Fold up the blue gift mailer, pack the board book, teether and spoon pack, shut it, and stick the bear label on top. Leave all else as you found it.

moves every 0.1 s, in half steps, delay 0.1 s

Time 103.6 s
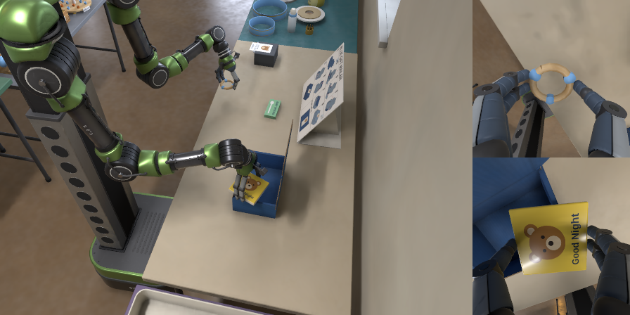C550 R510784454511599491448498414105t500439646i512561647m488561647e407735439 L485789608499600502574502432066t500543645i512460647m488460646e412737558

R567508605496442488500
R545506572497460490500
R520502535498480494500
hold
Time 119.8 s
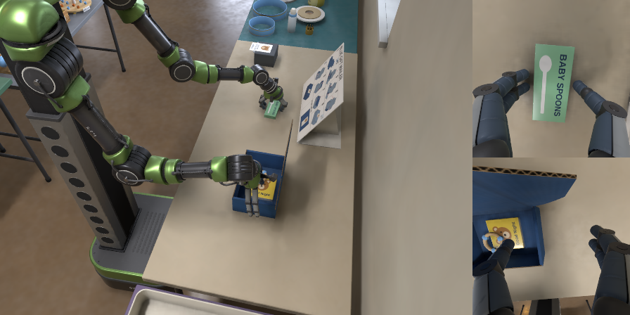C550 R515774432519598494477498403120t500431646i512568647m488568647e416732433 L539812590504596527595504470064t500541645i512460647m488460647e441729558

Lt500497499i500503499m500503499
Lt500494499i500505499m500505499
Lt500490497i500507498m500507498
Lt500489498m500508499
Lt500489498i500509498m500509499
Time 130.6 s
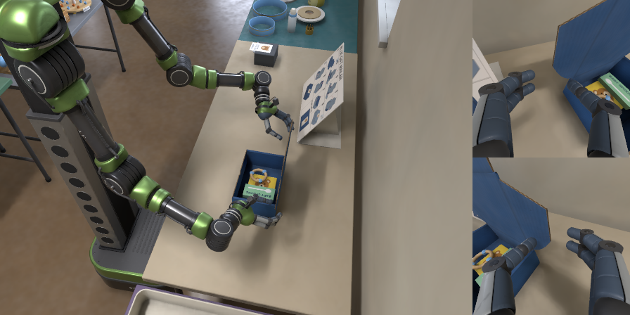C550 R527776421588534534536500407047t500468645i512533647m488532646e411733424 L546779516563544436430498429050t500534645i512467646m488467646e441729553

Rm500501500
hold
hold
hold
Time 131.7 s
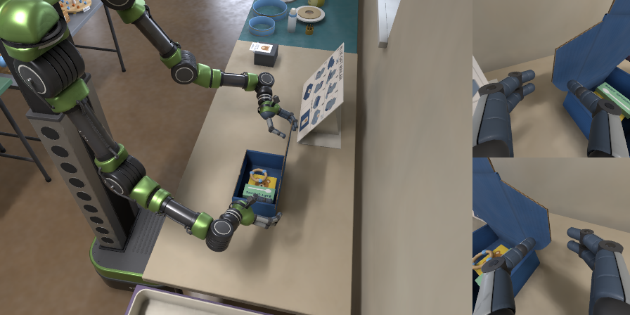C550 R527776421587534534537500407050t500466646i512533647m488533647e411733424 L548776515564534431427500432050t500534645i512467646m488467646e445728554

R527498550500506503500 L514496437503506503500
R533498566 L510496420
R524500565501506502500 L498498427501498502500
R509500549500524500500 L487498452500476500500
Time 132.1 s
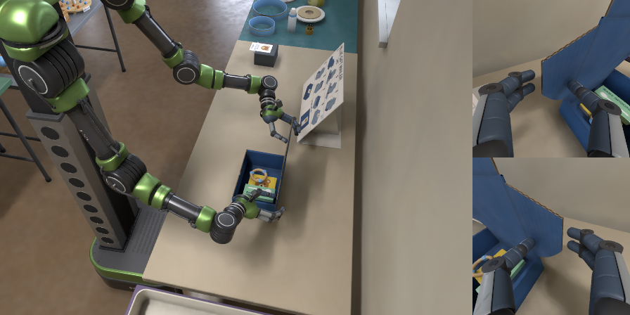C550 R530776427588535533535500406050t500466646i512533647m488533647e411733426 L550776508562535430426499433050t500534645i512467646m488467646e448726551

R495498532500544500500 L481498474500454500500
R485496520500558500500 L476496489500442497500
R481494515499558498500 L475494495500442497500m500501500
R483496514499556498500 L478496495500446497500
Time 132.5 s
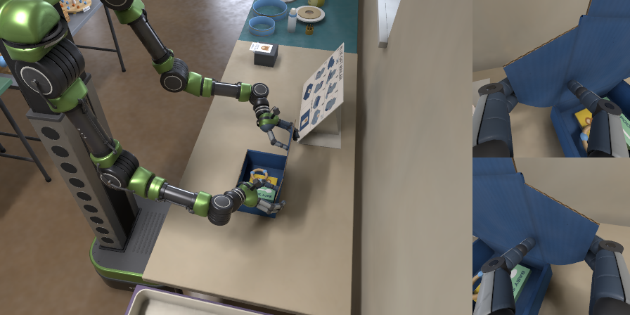C550 R532776435592536512513500401051t500466646i512533647m488534647e402736433 L548776500576536446442500419051t500534645i512466646m488465646e433733547

R486498514499552498500m500498500 L482498494500448500500i500501500
R489498514500548500500m500497500 L484498493500452500500t500497500i500502500
R488496517499540498500 L483496488500460497500t500494499i500504500m500504500
R486490527499522496500 L475492482t500493499i500505500m500505500
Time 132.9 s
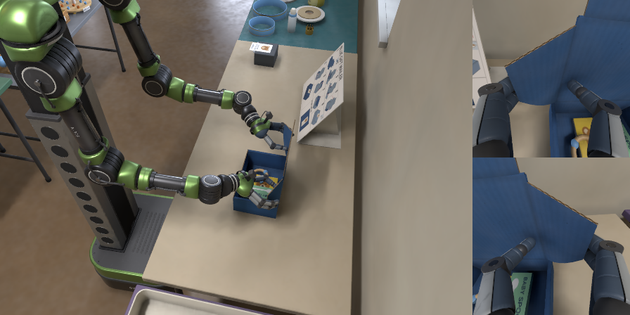C550 R530776436591536482480500402051t500466646i512533647m488534647e391738438 L545776499589537473471500404051t500534645i512466646m488465646e417737545

R482488538499504496500 L466488474499496496500
R473492543499482496500m500497500 L454492475498518494500t500505501i500499500m500501500
R467498539499470496500 L452496482498530494500t500506501i500497500
R473500524499474496500 L462500492499526496500
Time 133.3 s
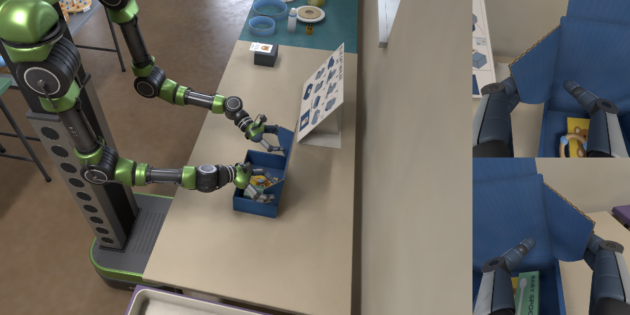C550 R527775442591534476475500403050t500466646i512533647m488534647e387738439 L540775496591534478476500403043t500529645i512469646m488468647e411738545

Rm500496499 Li500498500
R495498504m500495499 Lm500504500
hold
Rm500494499 Li500502500m500506499
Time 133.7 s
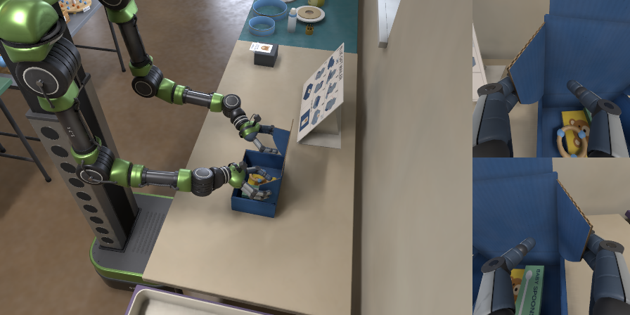C550 R523775445594532486486500401051t500466646i512534647m488535647e384738439 L535775495589533468466500406053t500534646i512465647m488463647e409738546

R497500500t500504500i500499500m500498500 L498498501t500496500i500499500m500502499
R488500492500498500500t500505500i500499500m500499500 L494500515500502500500t500495500i500499500m500501500
R479502484500496500500t500505500i500500501 L490504526500504500500t500495500i500499500
R482504487500494497500t500505500i500501500m500499500 L491504520500506497500t500495500m500501500
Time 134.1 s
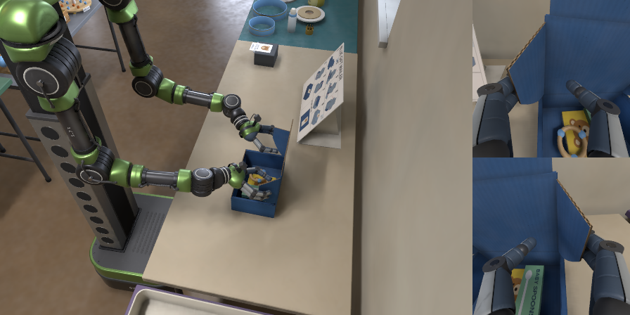C550 R523775445594532486486500401050t500468646i512534647m488535647e384738439 L535775495589533468466500406051t500532646i512465647m488463647e409738546

R490502498499494496500t500505500i500501500 L492502506499506496500t500495500
R498502507498496494500t500506500i500500499 L493502495498504494500t500495500
R499500508499496496500t500505500 L495500491t500495500
R499500508t500506500 L497502493499502498500t500495500
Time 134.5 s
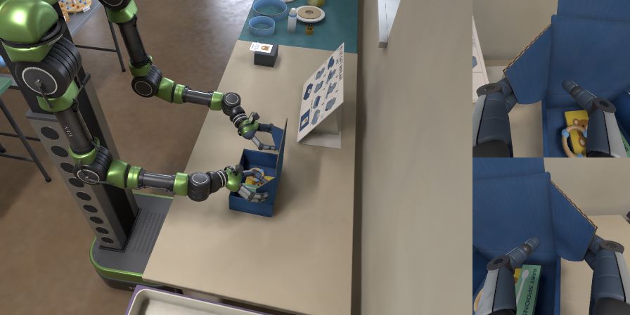C550 R521776444595530490489500401043t500475646i512534647m488536647e382738439 L534775497588530464462500407045t500525646i512464647m488463647e408738546

R499500506500498497500t500506500m500499500 L497500493499504498500t500495500m500501500
R499500506t500505500 Lt500495500
R499498506t500506500m500499500 L497498497t500495500
Rt500506500 L497498497t500495500m500501500
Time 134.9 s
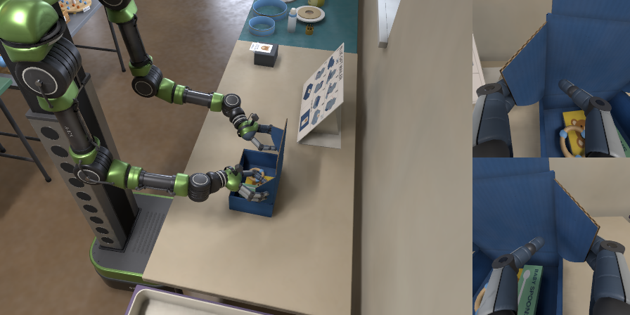C550 R521776445595529491491500400037t500481646i512534646m488536647e383738439 L534776496588529462461500408040t500520646i512464647m488462647e409738546

R500498503t500506500m500499500 Lt500495500
R500498503t500506500i500500501m500499500 L497498497t500495500
Rt500506500 L497498497t500495500m500501500
R498498504t500506500m500499500 L497498497t500495500m500501500
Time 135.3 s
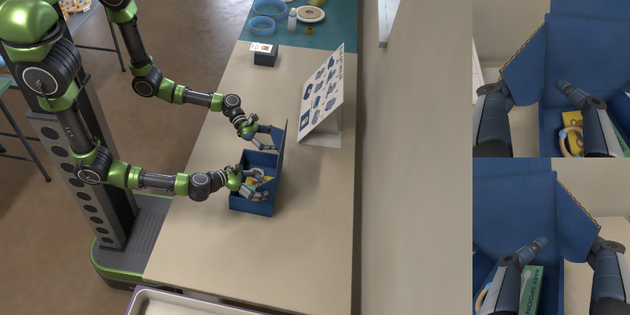C550 R521776445595529491491500400031t500488646i512535646m488537647e383738439 L533776496588529462460500408034t500514646i512464646m488462647e409738546

R499498506t500501499 L497500497t500495500m500501500
Rt500506497i500493499m500493499 L497500497t500495500m500501500
Rt500514491i500485497m500485497 L497500497t500497499i500503500m500503500
R500500503t500522486i500477494m500477495 L497498497t500490495i500510499m500510499
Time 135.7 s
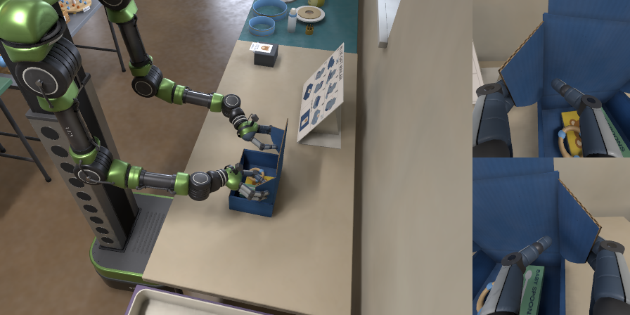C550 R521776446595529491491500400027t500493645i512535647m488538647e383738439 L533776495588529462460500408029t500508646i512463647m488461647e409738546

Rt500519487i500479494m500478494 L497498497t500483489i500518497m500519497
R499498506t500514492i500481494m500482495 Lt500478485i500523495m500524495
R498498504t500509496m500485496 Lt500485489i500520495
R498498504500498500500i500484496 Lt500489495i500518495m500517496
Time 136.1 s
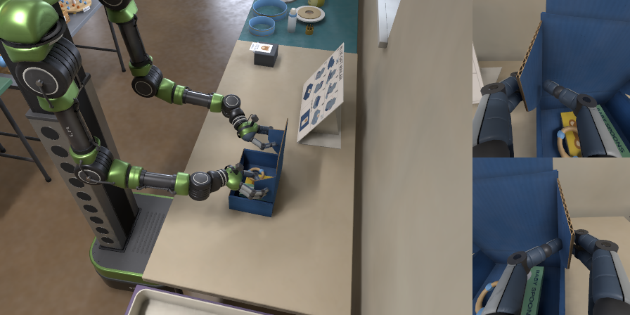C550 R521776446595529491490500400000t500509635i512524644m488524644e383738439 L533776495588529462461500408002t500492636i512473645m488473645e409738546

Rt500509496i500483496m500484496 Li500518495
Rt500510495i500482495
Ri500481494m500483495 Lt500490494i500519494m500517495
R498500504t500511493i500480493m500482494 Lt500489494i500520494m500518495
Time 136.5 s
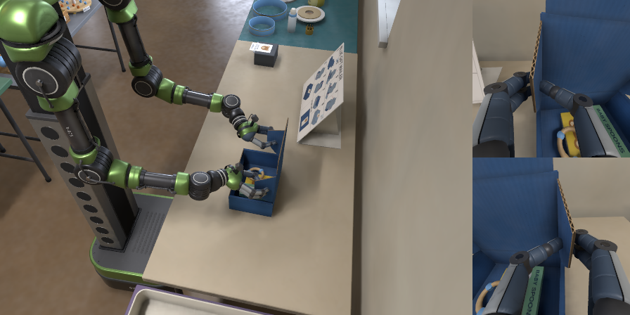C550 R521776446595529491491500400000t500510637i512524645m488524645e383738439 L533776495588529463461500408000t500489637i512475645m488475645e408738546

R498502510500496497500m500481494 L493502495500498497500
R495506517 L488504494499496496500m500518494
R491508520499498493500 L484506493498496494500t500490493i500521493m500519494
R488510520501500492500 L481508492497496493500
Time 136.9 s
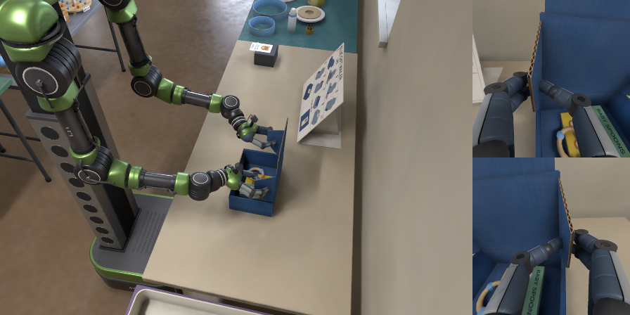C550 R521776447596528492491500400000t500511637i512525646m488525645e383738439 L533776495589528464463501407000t500488637i512474646m488474646e407738546

R485512517500500490500 L479510494495498491500
R483514514500498490500 L478512495494500489500
R482518512500498487500 L477516498496502488500
R480520511499498486500 L477518498494504487500
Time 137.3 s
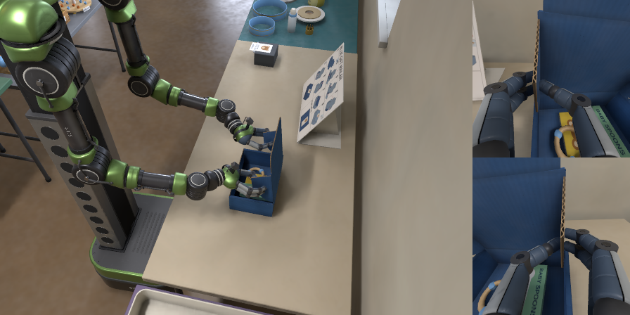C550 R519777449597522491490500400000t500510638i512526646m488525646e381738439 L530777495591522466465500406000t500489638i512473646m488474646e405738547

R479524509499498486500 L477522500494504487500
R479526509499496486500t500513491m500481494 L477524500494502487500
R479530509500496487500 L476528502496502488500
R479532506501498489500 L477530503494502489500
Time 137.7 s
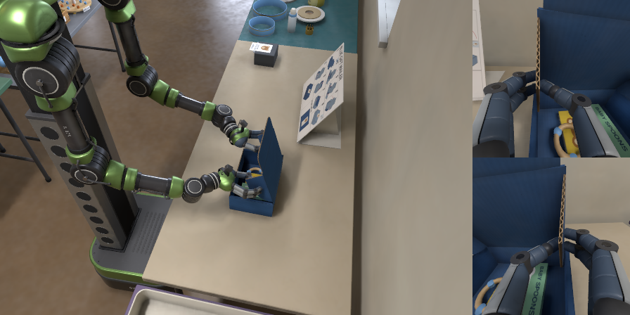C550 R516780450599512490490499400000t500509639i512526645m488525646e380738439 L527780495593512465465501406000t500489638i512474646m488474646e404738547

R481534505501498492500 L478532505497502493500t500488491i500521494
R484534503501498494500t500514489i500479494m500482494 L483530504496502495500
R488526502 L488522502499502498500
R496516501
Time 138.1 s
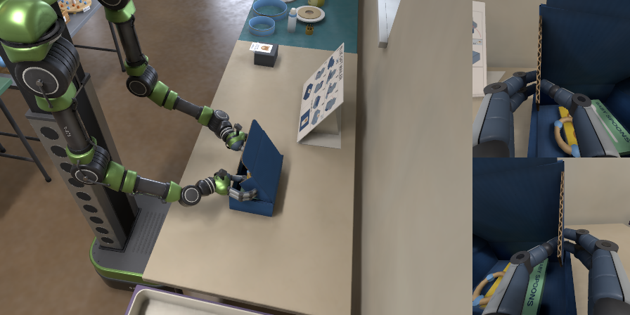C550 R512784450599504491491500400000t500509639i512525645m488524646e381738439 L523784496593505465465501406000t500489638i512474645m488474646e404738547

hold
L499504498
hold
Rt500511492i500485497m500486496 Lt500487489i500519495
Rt500504497i500495499m500495499
Rt500499500i500501500m500501500
Rt500498500i500502500m500502500
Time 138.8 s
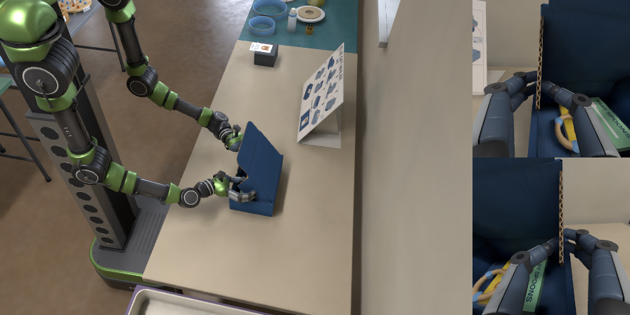C550 R511786450600504491491500400000t500509639i512525645m488525646e381738439 L522785497593504465465501407000t500490638i512475645m488474646e404738547

Rt500497500i500502500m500503500
Rt500496500i500503500m500503500
Rt500477504i500513501m500512500
Rt500470506i500519501m500517500
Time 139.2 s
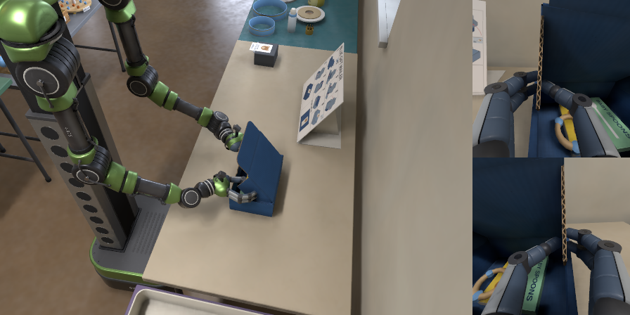C550 R512786451600505491491500400006t500506639i512529645m488529646e381738439 L522785497593504465465501407000t500490638i512475645m488475646e404738547

Rt500473505i500515501m500514500
Rt500479503i500504500m500504500 Lt500485489i500517496
R497498500i500496500m500496500
R486498501t500492500i500493500m500492500
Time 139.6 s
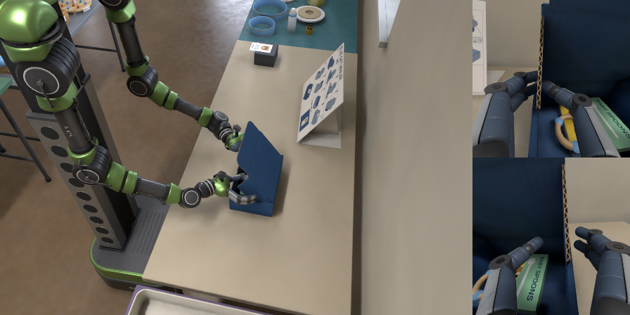C550 R512787451600505492492500400051t500476645i512545646m488544646e381738439 L522785497593504465464501407000t500490638i512475645m488475646e404738547

R470498504t500496500i500492500m500492500
R446498510i500492500m500492500
R429494511i500492500m500494500
R413486501
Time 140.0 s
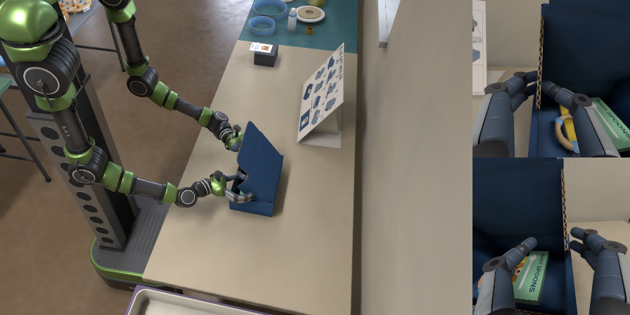C550 R508786451600505492492500400051t500468645i512538646m488536646e377738439 L522785497593504465464501407000t500490638i512475645m488475646e404738547

R409472483
R420452454 Lt500485488
R434434440497498497500m500499500
R452418479488486489500
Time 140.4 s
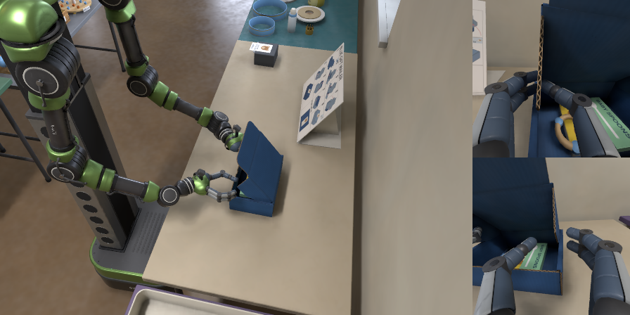C550 R492782449600505492492500400046t500468645i512531647m488532647e360736440 L522785497593504464464501407000t500490638i512475645m488475646e404738547

R466406535478472479500
R477396570476462476500
R485386577477458478500 Lt500484487
R500378564476458489500
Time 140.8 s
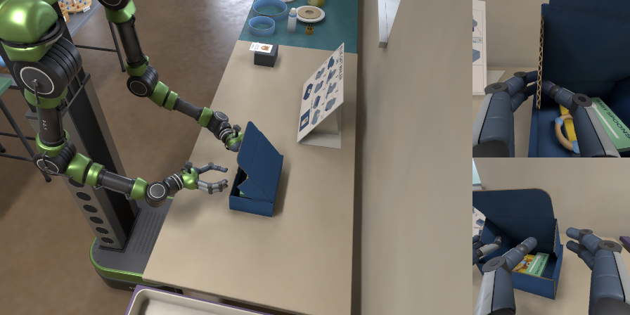C550 R485765451600496506505490401046t500468645i512531647m488531647e352733444 L522785497593504464464501407000t500490638i512475645m488475646e404738547

R521374548472462500500
R552384523460472517500
R577402502447484527500
R587428494434494523500
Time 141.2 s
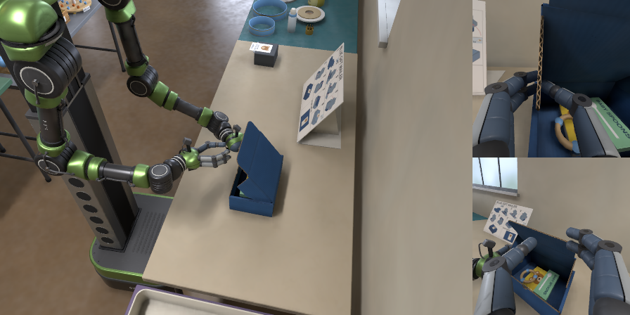C550 R487744462595498530528472408046t500468645i512531647m488531647e355734444 L522785497593504464464501407000t500490638i512475645m488475646e404738547

R585452501426496513500
R575468519424492502500
R564476541424484492500
R550482562426476488500
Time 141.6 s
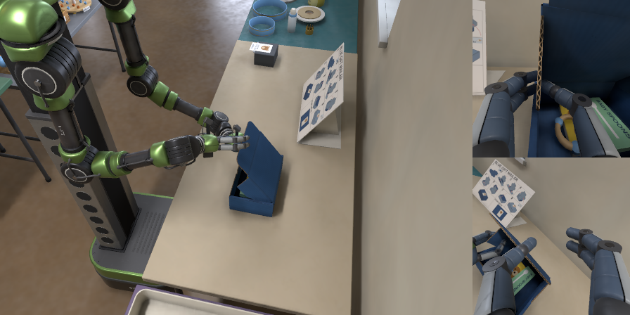C550 R503734462593521530536439429046t500468645i512531647m488531647e375738439 L522785496593504465464501407000t500490638i512475645m488475646e404738547

R540486578429470485500
R527490591432464483500 Lt500484486i500516497m500518494
R517492591438462483500
R506496565457472488500
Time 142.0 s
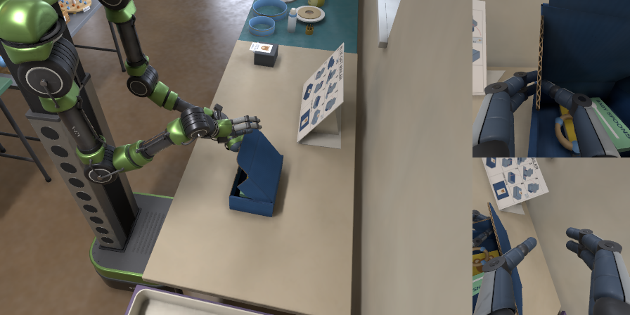C550 R511731476590527535538413470046t500468645i512531647m488531647e391738440 L523785496593504465464501407000t500490638i512475645m488475646e404738547

hold
R498500507
hold
hold
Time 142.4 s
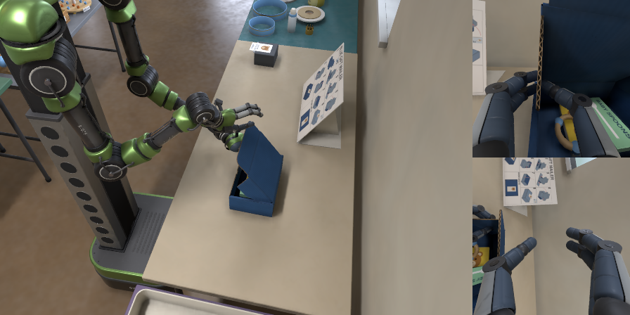C550 R512731484586530541536407492046t500468645i512531647m488531647e396737442 L522785496593504464464501407000t500490638i512475646m488475646e404738547

R500520500
R500538500501500502500
R497548500500500503500
R492542499500500503500
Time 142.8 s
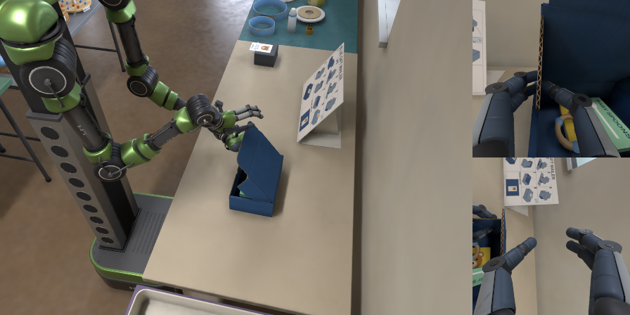C550 R512734484586530541536407492046t500468645i512531647m488531647e395738441 L523785496593504464464501407000t500490638i512475646m488475646e404738547

R484540503501500507500
R477544503503500510500 Lt500483485
R478558505503500513500
R483566504503500513500t500496501
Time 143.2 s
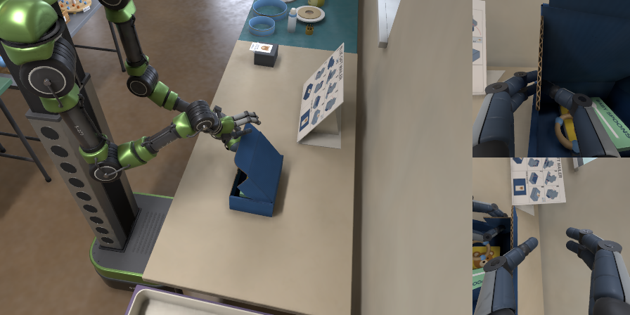C550 R510740484585533541539408491044t500470645i512531647m488531647e392738441 L522785496593504464464501407000t500490638i512475646m488475646e404738547

R488570502504500515500
R494566499505500519500t500496501
R502560499506500526500t500496500
R507552497507500531500
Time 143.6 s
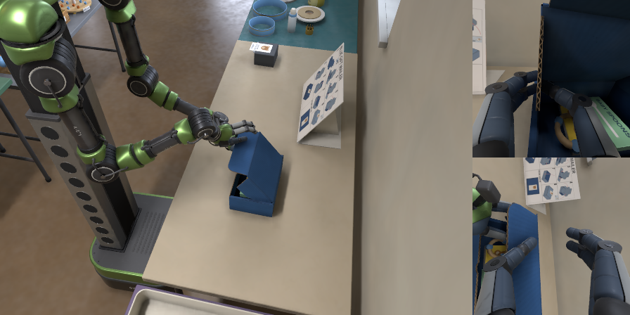C550 R507751485582540542548413489045t500469646i512531647m488531647e390738440 L522786496593504464464501407000t500490638i512475646m488475646e404738547

R516548495508500535500
R521546494508500535500t500494501
R516534495506500526500t500493501
Rt500492502
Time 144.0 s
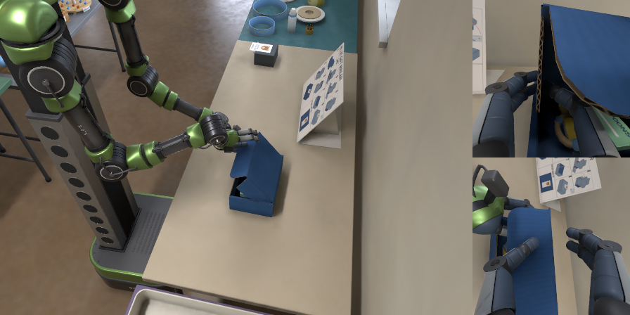C550 R509761485571554545566426485043t500472644i512531647m488531647e399737442 L522786496593505464464500407000t500490638i512475646m488474646e404738547

Rt500492502
hold
hold
R502510499500500510500t500503500i500496500m500496500
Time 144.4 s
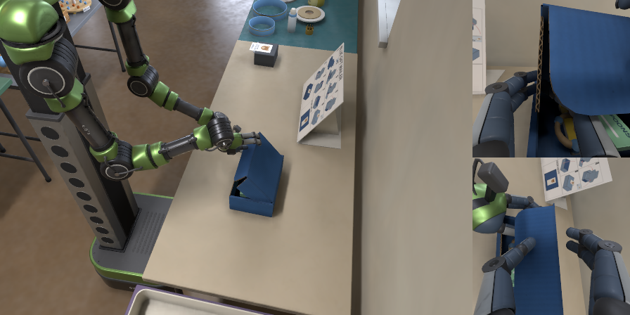C550 R510764485568558545570431484048t500466646i512531647m488531647e401737442 L523786496593505464464500407000t500490638i512475646m488474646e404738547

R504520499502500519500t500505499i500495500m500495500
R509524498502500519500t500506499m500496500
R512522496502502512500t500506498i500496499m500496499
R512518496501502504500t500512497i500491498m500491498
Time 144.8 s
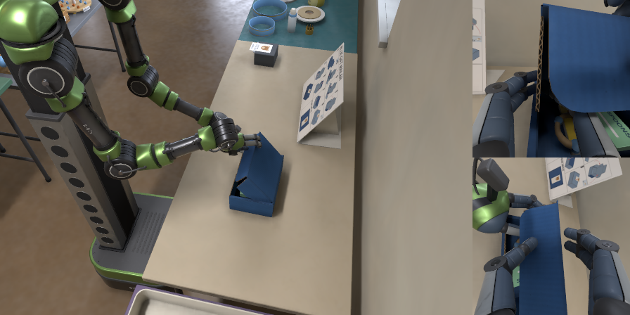C550 R511766485562563546576437483039t500471645i512527647m488527647e405736442 L523786496593505464464500407000t500490638i512475646m488474646e404738547

R509516495t500514496i500489497m500489497
R507512497499500496500t500506499i500495499m500495499
R505512496498500494500t500500501i500498500m500498500
R502510496498500494500t500496502i500500501m500500501
